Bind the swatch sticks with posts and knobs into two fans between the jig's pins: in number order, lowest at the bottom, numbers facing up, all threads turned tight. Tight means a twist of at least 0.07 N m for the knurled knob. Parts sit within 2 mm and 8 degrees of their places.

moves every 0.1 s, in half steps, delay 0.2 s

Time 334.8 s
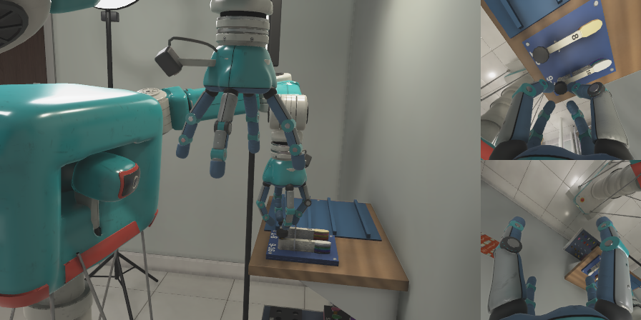C512 R504524371499600500529500596126t500427623i572500623m500572623r428500623e458485315 L526572443500600500593500537031t500522623i522500623m500478623r478500623e525511515

L500522500500400500500
L498522500498422500500
L498514500500448498500
L498506500500474498500
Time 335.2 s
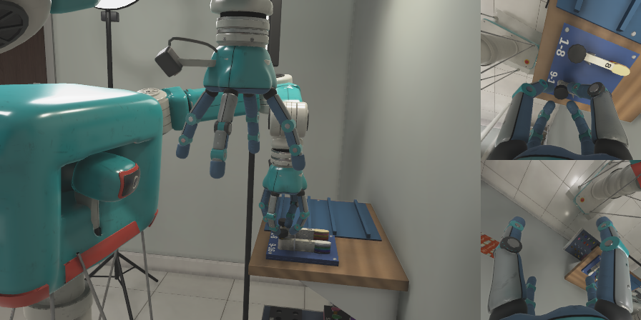C512 R504525371499600500529500596126t500427623i572500623m500572623r428500623e458485315 L526576443500600500546500589031t500522623i522500623m500478623r478500623e526513515

L498500500500492500500
hold
hold
Lt500496500i496500500m500503500r504500500
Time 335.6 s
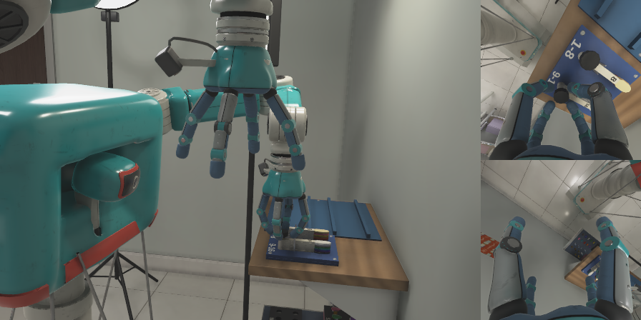C512 R504525371499600500529500596126t500427623i572500623m500572623r428500623e458485315 L526577443500600500536500593031t500522623i522500623m500478623r478500623e526513515

Lt500495500i495500500m500504500r505500500
Li495500500m500504500r505500500
Lt500495500i495500500m500504500r505500500
Lt500495500i495500500m500504500r505500500
Lt500495500i494500500m500504500r505500500
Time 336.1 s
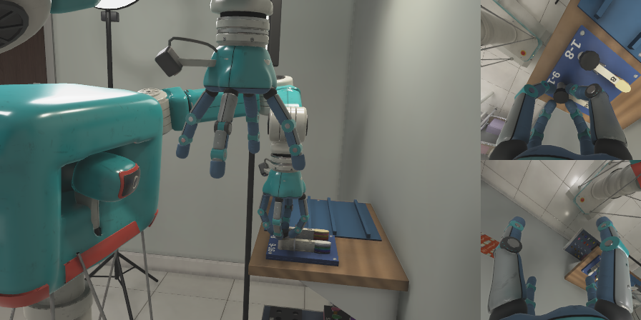C512 R504525371499600500529500596126t500427623i572500623m500572623r428500623e458485315 L526577443500600500536500593023t500518623i518500623m500481623r482500623e526513515

L498498502t500499500i497500499m500501500r503500499
Lt500496497i492500496m500507497r508500496
L498498500500504500500t500493495i488500493m500511494r512500493
L498498500500522500500i489500494m500510495r511500494
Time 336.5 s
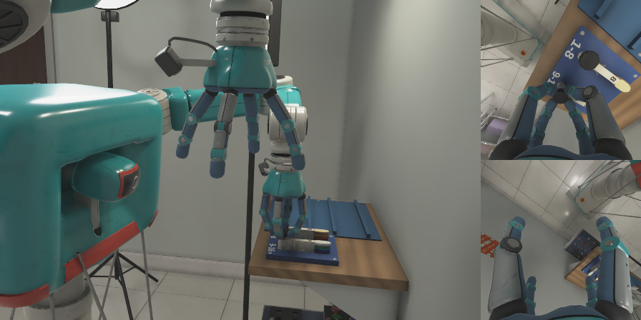C512 R504525371499600500529500596126t500427623i572500623m500572623r428500623e458485315 L526577443500600500536500593020t500516624i517500624m500483624r483500624e526513515

L498498500500548500500t500493497
L498498500500578500500m500508496e500502500
L498498500500602500500
L498498500502614500500
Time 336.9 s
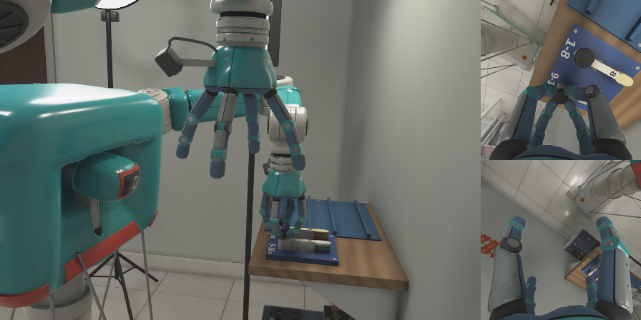C512 R504525371499600500529500596126t500427623i572500623m500572623r428500623e458485315 L526577443500600500558500581018t500516623i516500623m500484623r484500623e526514515

L498498500502616500500
L498498500500616500500e500502500
L498498500500618500500
L498498500500616500500
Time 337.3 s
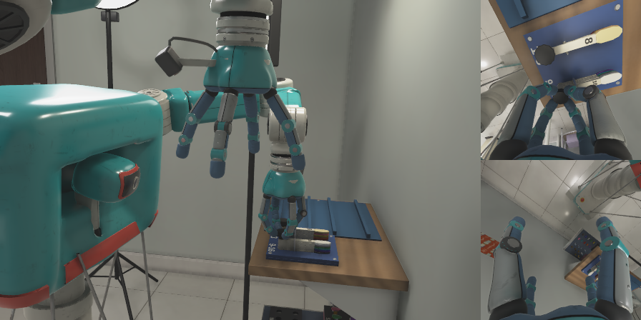C512 R504524371499600500529500596126t500427623i572500623m500572623r428500623e458485315 L526577443500600500599500512018t500516623i516500623m500484622r484500623e526515515

L498498500502616500500
L498498500502616500500
L498498500500616500500
L498498500500616500500e500500502
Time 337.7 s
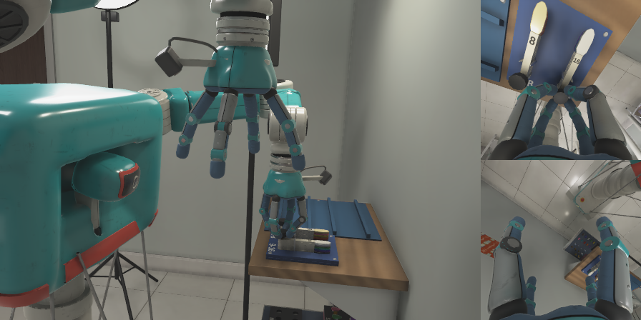C512 R504525371499600500529500596126t500427623i572500623m500572623r428500623e458485315 L526577443500600500573500432018t500516623i516500623m500484622r484500623e526516515

L498498500500616500500
L498498500502618500500
L500498500502616500500
L500498500500616500500
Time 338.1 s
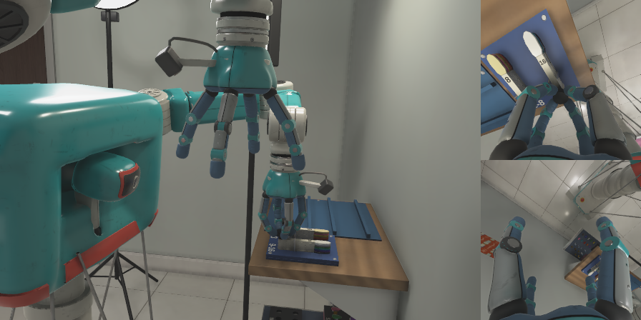C512 R504525371499600500529500596126t500427623i572500623m500572623r428500623e458485315 L526577443500600500496500400018t500516623i516500623m500484622r484500623e526517515

L498498500500616500500
L498498502502616500500e500498500
L498498500502616500500
L498498500500616500500
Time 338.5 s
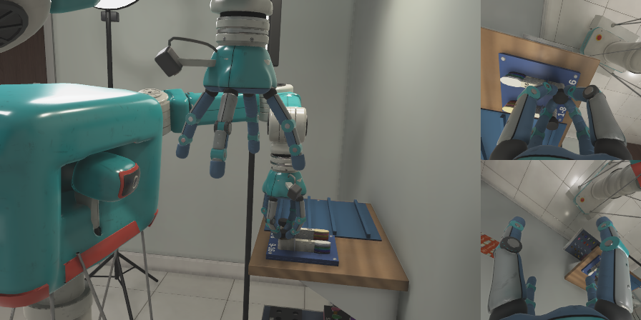C512 R504525371499600500529500596126t500427623i572500623m500572623r428500623e458485315 L526577443500600500421500438018t500515623i516500623m500484622r484500623e526518515

L498498500500616502500
L500498500502616500500
L500498500502616500500
L498498500502616500500
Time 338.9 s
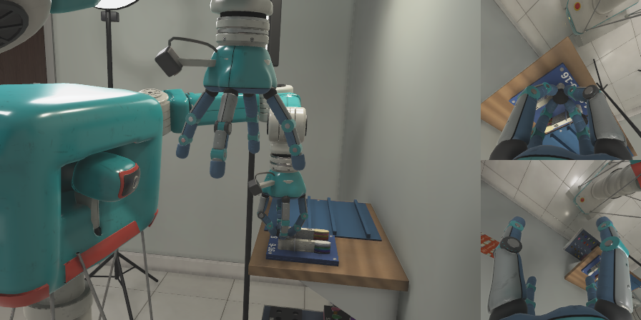C512 R504525371499600500529500596126t500427623i572500623m500572623r428500623e458485315 L526577443500600500402500520018t500515623i516500623m500484622r484500623e526519515

L498498500500616500500e500496498
L498498500500616500500
L498498500500608500500
L498498500502568500500
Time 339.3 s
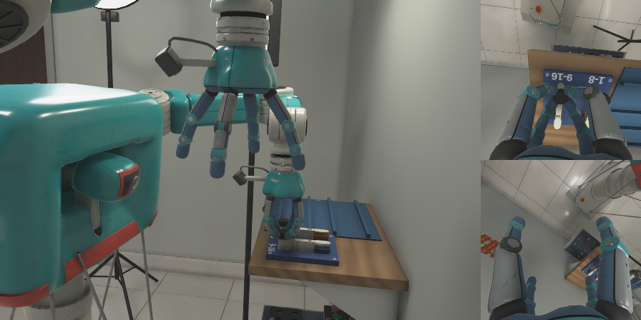C512 R504525371499600500529500596126t500427623i572500623m500572623r428500623e458485315 L526577443500600500451500587018t500515623i516500623m500484622r484500623e526519515

L498498500500526500500
hold
L498498500500500500500
Lt500495498i492501497m500506498r508501497
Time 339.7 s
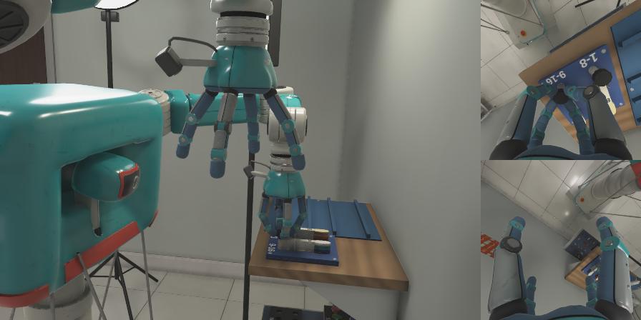C512 R504525371499600500529500596126t500427623i572500623m500572623r428500623e458485315 L526577443500600500490500600018t500515623i516500623m500484622r484500623e526519516

Lt500498499i497500499m500502499r503500499
L500498500500498500500t500501500i501500500m500499500r499500500
L500498500500496500500t500502500i502500500m500498500r498500500
L498498500500490500500t500503500i503500500m500497500r497500500
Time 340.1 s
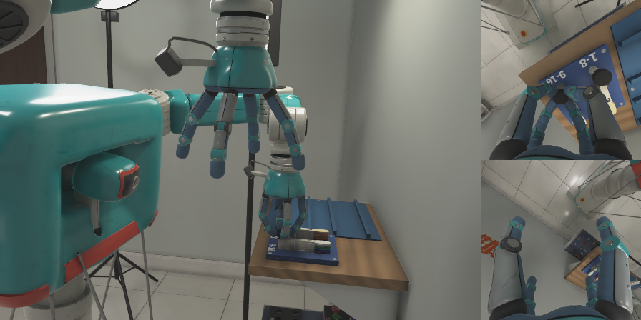C512 R504524371499600500529500596126t500427623i572500623m500572623r428500623e458485315 L526577443500600500490500600019t500516623i516500623m500483623r484500623e526519515

L498498500500474500500t500504500i504500500m500496500r496500500
L498496500500454500500t500504500
L498496500500424500500i503500500r497500500
L498494500498398498500r498500500
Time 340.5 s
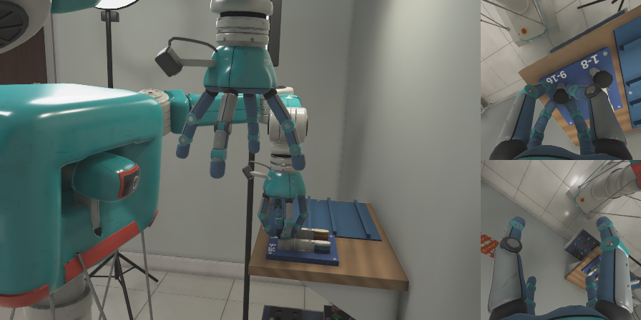C512 R504525371499600500529500596126t500427623i572500623m500572623r428500623e458485315 L526578443500600500476500597026t500520623i520500623m500480623r481500623e526519515

L498494500498386498500t500501500
L498494500500384500500m500499500e500494500
L500496500500382500500
L500496500498382500500
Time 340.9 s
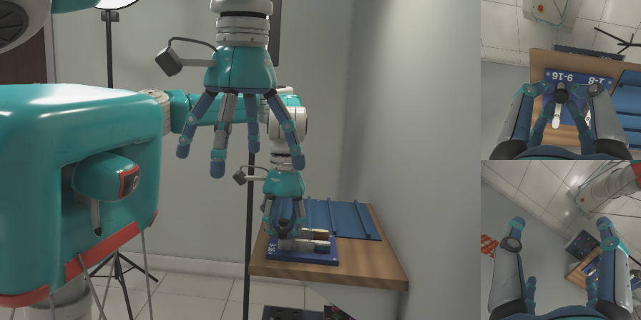C512 R504525371499600500529500596126t500427623i572500623m500572623r428500623e458485315 L526577443500600500416500555030t500522623i522500623m500479623r478500623e526519515

L498496500498384498500
L497498503500384500500e500492498
L498498500500384500500
L500496500500384498500
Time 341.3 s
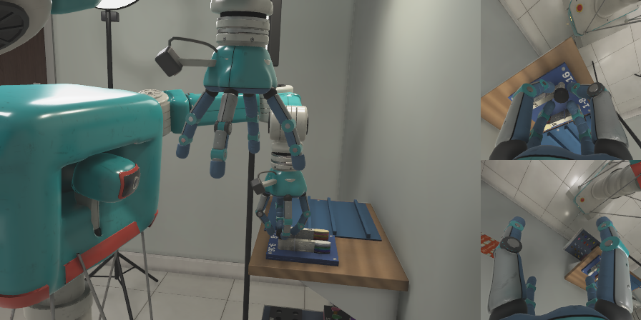C512 R504524371499600500529500596126t500427623i572500623m500572623r428500623e458485315 L526577443500600500404500471031t500522623i522500623m500478623r478500623e526518515

L498496500498382498500
L498498500498382500500
L498498500498382500500e500492500
L498498500500384500500
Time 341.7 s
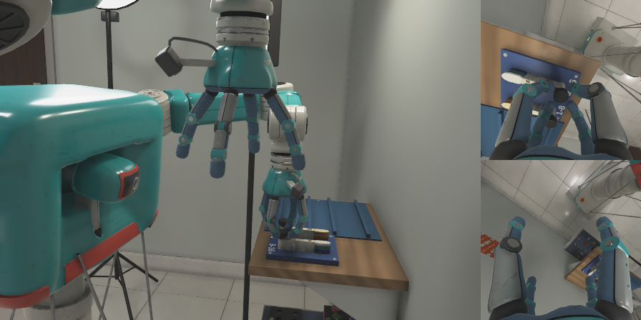C512 R504524371499600500529500596126t500427623i572500623m500572623r428500623e458485315 L526577443500600500460500408031t500522623i522500623m500478623r478500623e526517515

L498496500500384500500
L498498500500384500500
L500498500500382498500
L498496500500382498500e498488502
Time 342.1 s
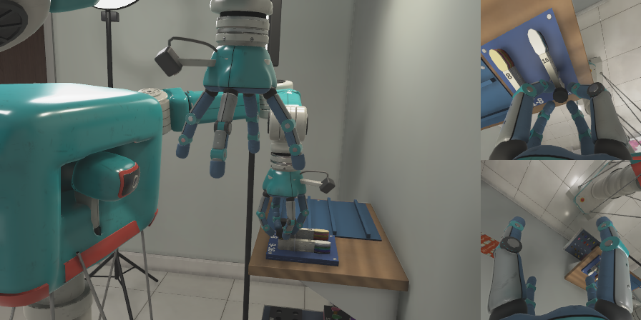C512 R504525371499600500529500596126t500427623i572500623m500572623r428500623e458485315 L526577443500600500544500410031t500522623i522500623m500478623r478500623e526516515

L498496500498384498500
L498498500498384500500
L498498500498384500500
L498498500500382500500
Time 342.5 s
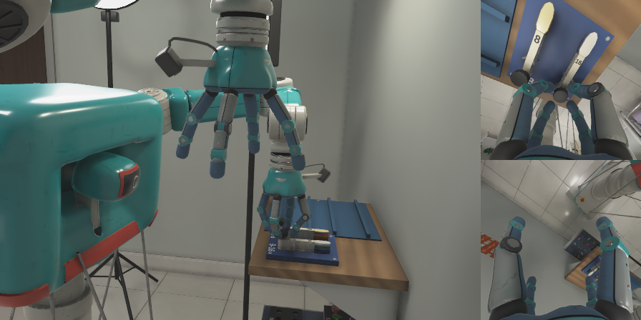C512 R504525371499600500529500596126t500427623i572500623m500572623r428500623e458485315 L526577443500600500597500476031t500522623i522500623m500478623r478500623e526514515

L498498500500382500500e500492498
L498498500500384500500
L498498500498384500500
L498500500498390500500
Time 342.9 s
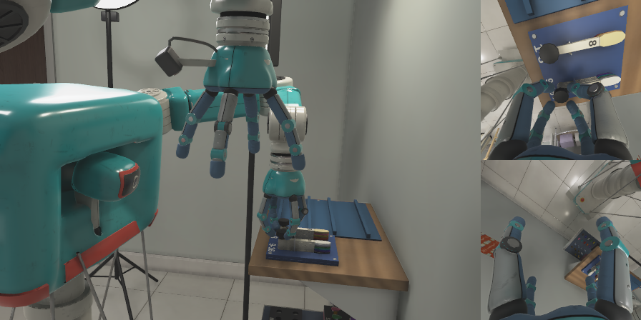C512 R504524371499600500529500596126t500427623i572500623m500572623r428500623e458484315 L526577443500600500581500558031t500522623i522500623m500478623r478500623e526513515

L498498500500430500500
hold
L500498500500496500500
hold
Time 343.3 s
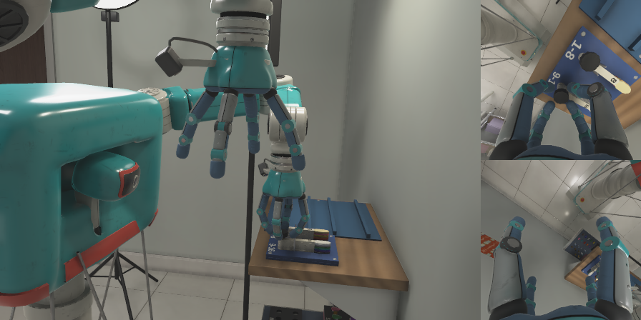C512 R504525371499600500529500596126t500427623i572500623m500572623r428500623e458484315 L526577443500600500531500595031t500522623i522500623m500478623r478500623e526513515

Lt500496500i495500500m500503500r505500500
Lt500495500i494500500m500504500
Lt500495500m500504500r505500500
Lt500495500i494500500m500504500r506500500
